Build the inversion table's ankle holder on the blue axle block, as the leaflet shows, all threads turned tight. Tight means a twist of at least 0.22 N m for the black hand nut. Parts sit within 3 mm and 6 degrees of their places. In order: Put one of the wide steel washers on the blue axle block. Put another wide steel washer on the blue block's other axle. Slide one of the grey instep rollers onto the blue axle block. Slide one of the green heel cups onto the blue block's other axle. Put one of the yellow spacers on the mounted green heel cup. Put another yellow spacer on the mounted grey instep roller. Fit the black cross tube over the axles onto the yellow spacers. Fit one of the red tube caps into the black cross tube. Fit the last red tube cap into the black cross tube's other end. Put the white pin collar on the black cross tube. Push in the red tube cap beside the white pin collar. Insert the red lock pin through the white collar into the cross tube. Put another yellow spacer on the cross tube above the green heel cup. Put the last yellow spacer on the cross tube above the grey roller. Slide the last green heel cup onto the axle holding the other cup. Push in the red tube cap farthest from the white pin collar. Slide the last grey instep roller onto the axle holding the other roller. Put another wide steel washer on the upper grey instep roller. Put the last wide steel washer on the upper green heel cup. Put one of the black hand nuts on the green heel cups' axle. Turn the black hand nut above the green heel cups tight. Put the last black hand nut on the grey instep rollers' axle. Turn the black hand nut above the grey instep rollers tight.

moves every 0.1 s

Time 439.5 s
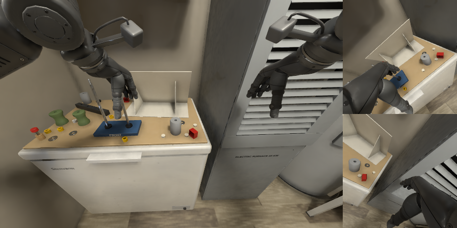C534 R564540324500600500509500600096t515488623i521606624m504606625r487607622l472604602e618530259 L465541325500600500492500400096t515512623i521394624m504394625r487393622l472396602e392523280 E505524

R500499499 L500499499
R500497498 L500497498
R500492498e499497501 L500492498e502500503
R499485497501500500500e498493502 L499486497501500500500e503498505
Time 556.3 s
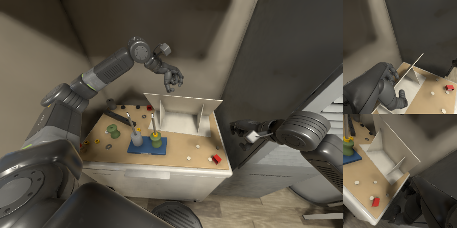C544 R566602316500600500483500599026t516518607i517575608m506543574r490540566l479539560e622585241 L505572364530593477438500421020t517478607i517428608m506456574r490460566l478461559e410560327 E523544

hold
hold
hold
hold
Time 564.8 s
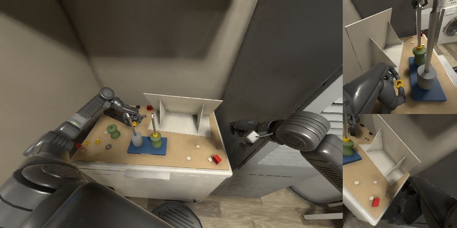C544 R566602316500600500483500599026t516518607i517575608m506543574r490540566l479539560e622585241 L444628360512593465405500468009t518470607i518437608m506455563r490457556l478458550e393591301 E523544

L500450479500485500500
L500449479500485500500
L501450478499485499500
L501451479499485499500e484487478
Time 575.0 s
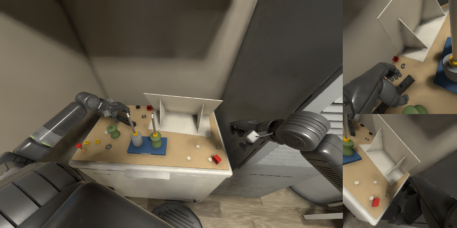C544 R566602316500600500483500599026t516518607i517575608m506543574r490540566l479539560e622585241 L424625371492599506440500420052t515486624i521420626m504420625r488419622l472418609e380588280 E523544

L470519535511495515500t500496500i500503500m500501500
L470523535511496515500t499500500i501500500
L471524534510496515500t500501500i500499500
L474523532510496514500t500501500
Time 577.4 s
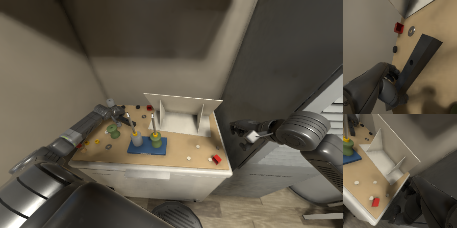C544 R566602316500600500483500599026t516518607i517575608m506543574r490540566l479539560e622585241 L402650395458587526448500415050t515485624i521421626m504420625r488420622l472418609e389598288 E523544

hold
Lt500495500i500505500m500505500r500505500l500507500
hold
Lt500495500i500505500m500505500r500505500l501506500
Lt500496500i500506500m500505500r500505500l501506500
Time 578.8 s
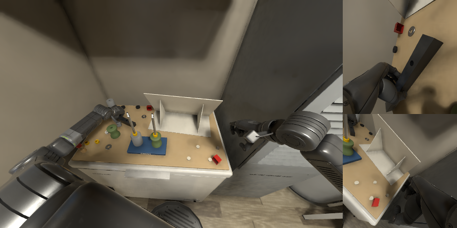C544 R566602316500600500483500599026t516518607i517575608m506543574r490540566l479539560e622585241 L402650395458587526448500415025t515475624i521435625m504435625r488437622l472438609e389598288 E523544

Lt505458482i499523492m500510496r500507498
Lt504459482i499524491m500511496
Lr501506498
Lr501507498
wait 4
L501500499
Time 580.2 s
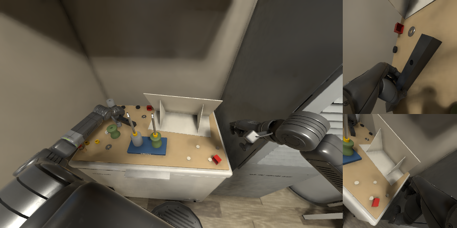C544 R566602316500600500483500599026t516518607i517575608m506543574r490540566l479539560e622585241 L402650395458587526448501415024t516474624i522435626m504435625r487437622l472438609e390600288 E523544

Le515521496
hold
hold
L500493499500501501500
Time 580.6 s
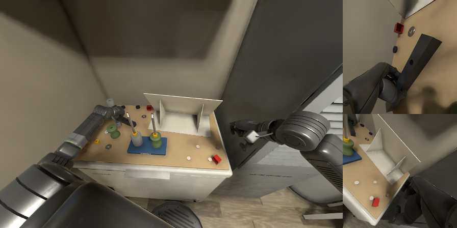C544 R566602316500600500483500599026t516518607i517575608m506543574r490540566l479539560e622585241 L402650395458587526448500415024t516474624i522435626m504435625r487437622l472438609e394605287 E523544

L500485499
L505473497500505500500
L511465494500509500500e487485498
L516460491500514500500e485482497
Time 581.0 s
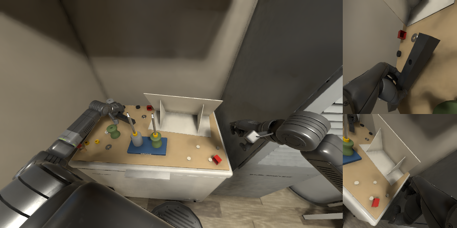C544 R567602316500600500483500599026t516518607i517575608m506543574r490540566l479539560e623585241 L405640393460587530440500420024t517473624i522435626m504435625r487440621l472438609e391601286 E523544

L519461489500517500500
L520462488500519500500t501460482i497525490
L520464488500519500500
L520463489500519500500
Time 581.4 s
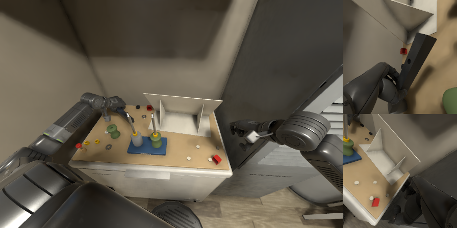C544 R566602316500600500483500599026t516518607i517575608m506543574r490540566l479539560e622585241 L413625389469586540421499439023t517473624i517434626m504435625r487441621l472438609e384592285 E523544

L520463489500519500500
L520462489500519500500
L519463489500518500500
L520462489500519499500
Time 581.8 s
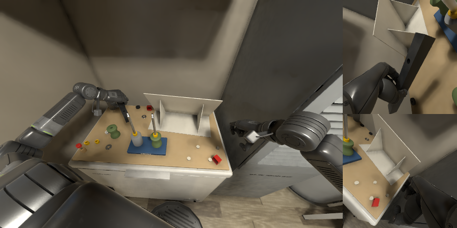C544 R566602316500600500483500599026t516518607i517575608m506543574r490540566l479539560e622585241 L421613386479586546409499459023t517473624i516434625m503435625r487441621l472438609e381585286 E523544

L520462489500519499500t499461482
L519463489500518500500
L519463489500518500500
L520463489500519500500
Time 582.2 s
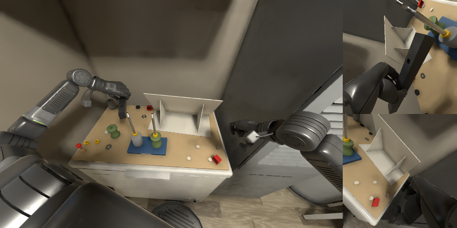C544 R567602316500600500483500599026t516518607i517575608m506543574r490540566l479539560e622585241 L431596381494586550401499489023t517473624i516434625m503435625r487441621l472438609e380578290 E523544

L520464490500519500500
L519464490500518500500
L519465490500518500500t498461482m501512495
L518467489500518500500
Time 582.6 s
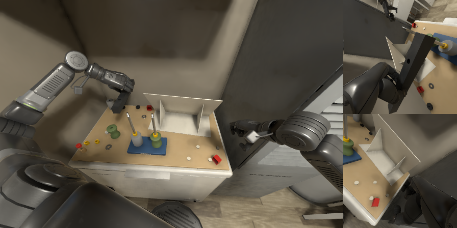C544 R566602316500600500483500599026t516518607i517575608m506543574r490540566l479539560e622585241 L439582377507586550401499516023t516473624i516435625m504435625r487440621l472438609e380567296 E523544

L517469488500518500500
L517475487500518499500
L516482485500519499500
L515489483500519500500t497461482i504526490
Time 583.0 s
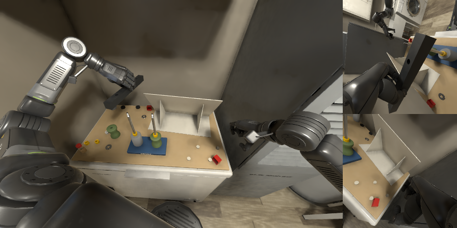C544 R566602316500600500483500599026t516518607i517575608m506543574r490540566l479539560e622585241 L446574372521586546409500542023t516473624i517435626m504435625r487440621l472438609e386569304 E523544

L513494482500518500500
L512499481500518500500
L512500480500519500500t501460482i495521492r501507497
L512500481500518500500t506460482i493517493
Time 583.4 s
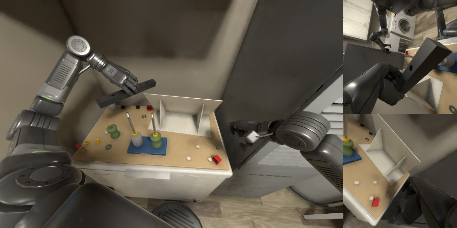C544 R566602316500600500483500599026t516518607i517575608m506543574r490540566l479539560e622585241 L452574364533586539424500565023t507474623i524438625m504434626r487435623l472438609e390572308 E523544

L512501481500518501500
L513501481500519501500t509460483i497519492e508502508
L513501481500518500500e504498505
L512500481499518500500e503495505
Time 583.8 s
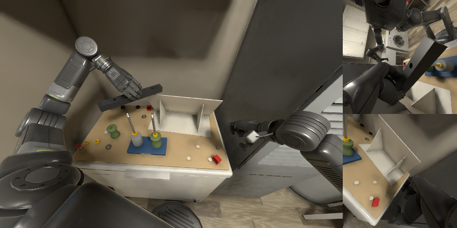C544 R566602316500600500483500599026t516518607i517575608m506543574r490540566l479539560e622585241 L457576357542586529444499583024t510474624i522436626m504434626r487436622l472438609e393573311 E523544

L512500481499519500500t508460483i498521492m501513494r501507498e504494506
L512500481500519500500e505496506
L513501481500518500500e506496507
L513501481500518500500e507495508
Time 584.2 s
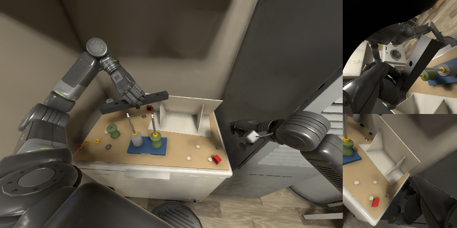C544 R566602316500600500483500599026t516518607i517575608m506543574r490540566l479539560e622585241 L462577349548586516468500595024t513474624i521435626m505434626r488438621l472438609e395570313 E523544

L513500481500519500500t506460482i499523491e508494509
L512500481500519500500e509496509
L513501482500518500500e509496509
L513501482500518500500e509495509
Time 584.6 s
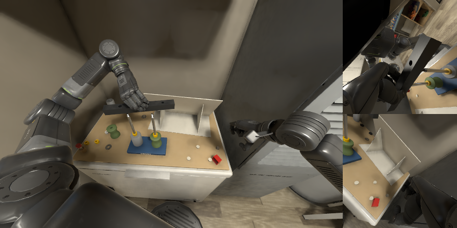C544 R566602316500600500483500599026t516518607i517575608m506543574r490540566l479539560e622585241 L467578342550586504492500600024t514474624i521435626m505435626r488439621l472438609e398569317 E523544

L512500483500516500500e509496508
L509499486500513500500e507496506
L506499490500509500500e505494505
L503499494
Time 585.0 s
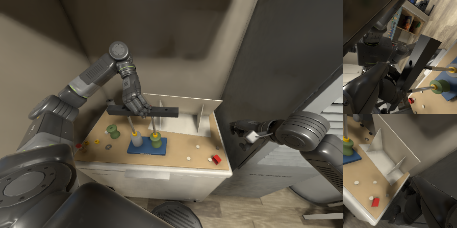C544 R566602316500600500483500599026t516518607i517575608m506543574r490540566l479539560e622585241 L471579336550586494512500599024t514474624i521435626m505435626r488439621l472438609e401567320 E523544

L501498497500501500500
hold
hold
hold
L500498501499500500500
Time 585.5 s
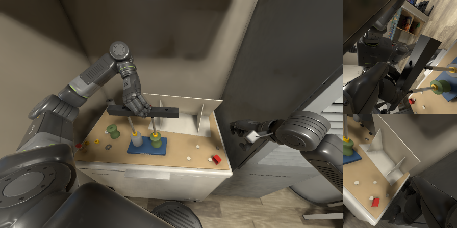C544 R566602316500600500483500599026t516518607i517575608m506543574r490540566l479539560e622585241 L471579336550586494513500599024t514474624i521435626m505435626r488439621l472438609e401567320 E523544

L500498503497501500500
L500499503497501500500e504499503
L501499503497501500500e501494502
L500499504497501499500e501493502
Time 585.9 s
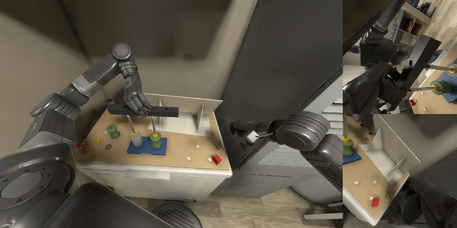C544 R566602316500600500483500599026t516518607i517575608m506543574r490540566l479539560e622585241 L471579338550586489514505599024t514474624i521435626m505435625r488439621l472438609e402566321 E523544

L500498504497500499500e501494502
L500499501498500500500e501497501
L500502499e500500500
L501503498
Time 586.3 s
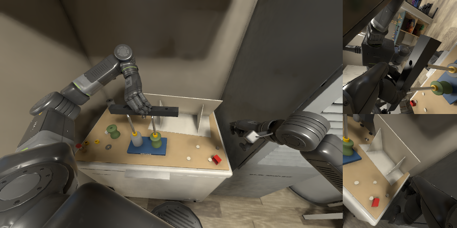C544 R566602316500600500483500599026t516518607i517575608m506543574r490540566l479539560e622585241 L471580339551585486514508599024t514474624i521435626m505435625r488439621l472438609e402565321 E523544

L501504499
L500503499t506460482i499524490r500504499
L500503498
L500503498
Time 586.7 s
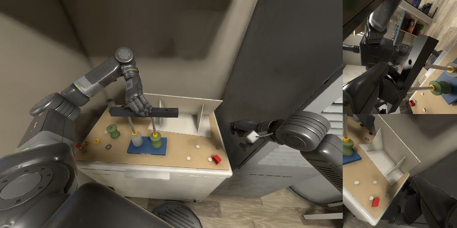C544 R566602316500600500483500599026t516518607i517575608m506543574r490540566l479539560e622585241 L471583339551585486514507599024t516474624i518435626m505436625r487440621l472438609e402566321 E523544

L500503498
L500502498
L501503498
L501503498
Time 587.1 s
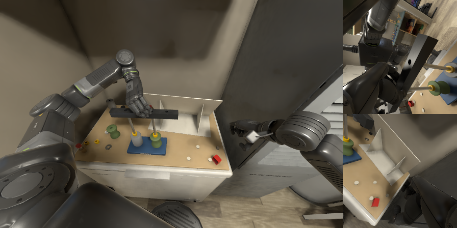C544 R566602316500600500483500599026t516518607i517575608m506543574r490540566l479539560e622585241 L471585339551585486514507599024t516474624i518435626m505436625r487441621l472438609e402566320 E523544

L500503498
L500502499t503459482
L500497498
L500496499
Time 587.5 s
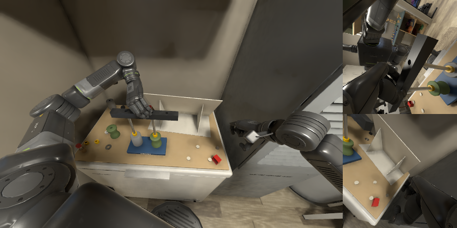C544 R566602316500600500483500599026t516518607i517575608m506543574r490540566l479539560e622585241 L471585339551585486514507599024t516474624i518435626m505436625r487440621l472438609e401567320 E523544

hold
hold
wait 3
L500498498
L500498498499500500500t502460481
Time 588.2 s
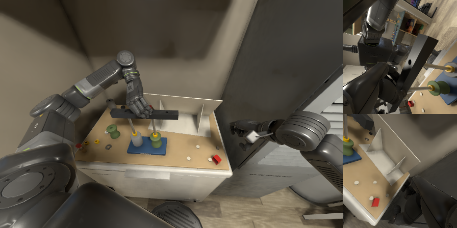C544 R566602316500600500483500599026t516518607i517575608m506543574r490540566l479539560e622585241 L471585339551585486514508599024t516474624i518435626m505436625r487440621l472438609e402567320 E523544

hold
L500499498
L500500498
L500501498
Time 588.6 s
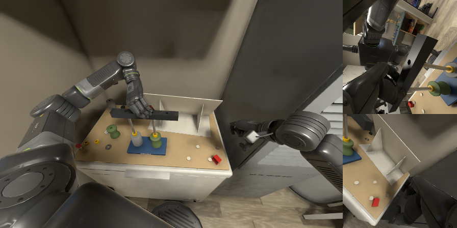C544 R566602316500600500483500599026t516518607i517575608m506543574r490540566l479539560e622585241 L471586339551585485515508599024t515474624i518435626m505435625r487440621l472438609e402567320 E523544

hold
hold
hold
L500508499
L500519499
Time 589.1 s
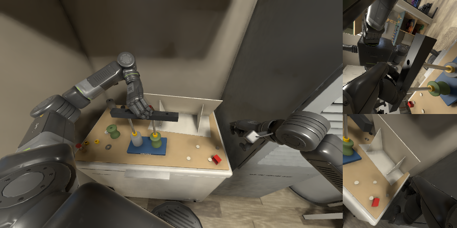C544 R566602316500600500483500599026t516518607i517575608m506543574r490540566l479539560e622585241 L471587339551585485514508599024t514473624i518435626m504435625r487440621l472438609e401567320 E523544

L499529498t502461482i502525490
L500534498
L501535499
L501534499
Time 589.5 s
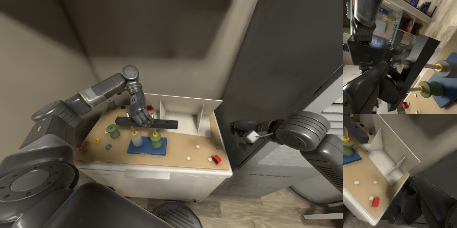C544 R566602316500600500483500599026t516518607i517575608m506543574r490540566l479539560e622585241 L471602339551585485514509599024t514474624i520435626m505435625r487439621l472438609e401572318 E523544

L500534498e498508496
L500536498t506460482i500524491m500511496r501505498e499507497
L500525499
L500514499
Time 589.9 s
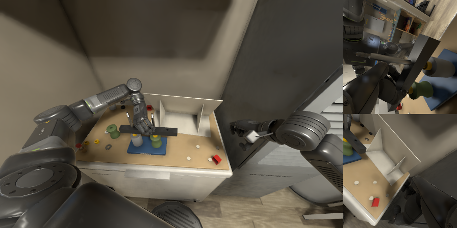C544 R566602316500600500483500599026t516518607i517575608m506543574r490540566l479539560e622585241 L471614339551585485514509599024t514474624i519435626m505435625r487439621l472438609e400575317 E523544

L500505498
hold
hold
hold
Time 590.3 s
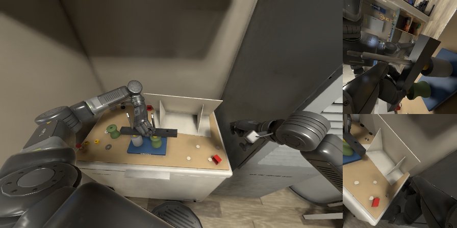C544 R566602316500600500483500599026t516518607i517575608m506543574r490540566l479539560e622585241 L471617339551585485515508599024t515474624i519435626m505435625r487439621l472438609e400576317 E523544

L501499498t502478493i501513496m500506498r500502499
Lt500501500i500501500m500501500r500501500
Li500499500m500499500r500499500l500499500
Lt500501500i499498500m500498500r500498500l500498500
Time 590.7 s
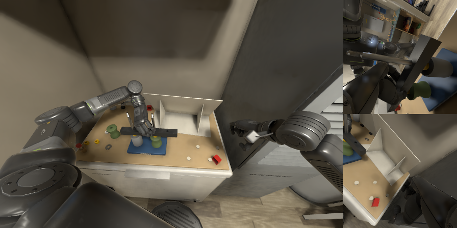C544 R566602316500600500483500599026t516518607i517575608m506543574r490540566l479539560e622585241 L471617339551585485515508599028t515477624i520434626m505434626r487439621l472438609e400576317 E523544

Lt500501500i499498500m500497500r500496500l500497500
Lt500501500i500497500m500497500r500496500l500496500
L500499499t500506500i501493500m500492500r500489500l500489500
Lt500510500i501489500m500488500r500488501l500487500
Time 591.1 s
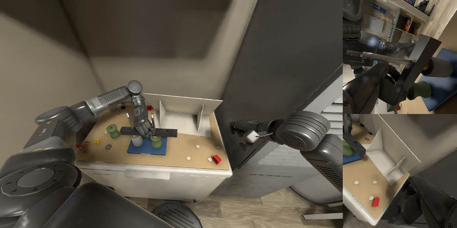C544 R566602316500600500483500599026t516518607i517575608m506543574r490540566l479539560e622585241 L471617339551585485514508599034t514478624i519430626m505429626r487433621l472432609e400576317 E523544

Lt500508500m499491500r500487501l501488500
Li501495500l500492500
Li501498499l500495500
Lt501500500
hold
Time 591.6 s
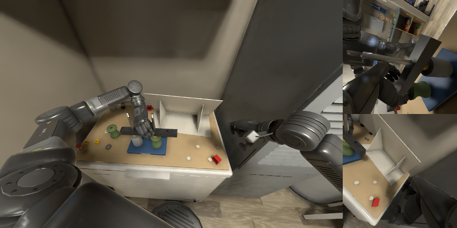C544 R566602316500600500483500599026t516518607i517575608m506543574r490540566l479539560e622585241 L471617339551585485514508599051t515486624i521421625m504421626r487420622l472418609e400576317 E523544

hold
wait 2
L501493499
L501483499
L505471498501497500500
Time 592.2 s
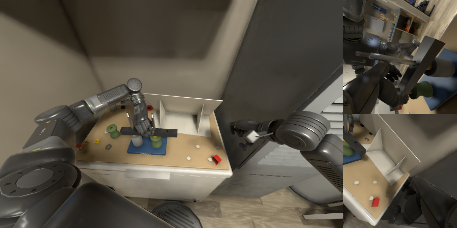C544 R566602316500600500483500599026t516518607i517575608m506543574r490540566l479539560e622585241 L471615339551585485514508599051t515486624i521420625m504421626r487420622l472418609e401575317 E523544

L511460498500494499500
L519455498500490499500
L525453500500485499500
L526456503500483499500
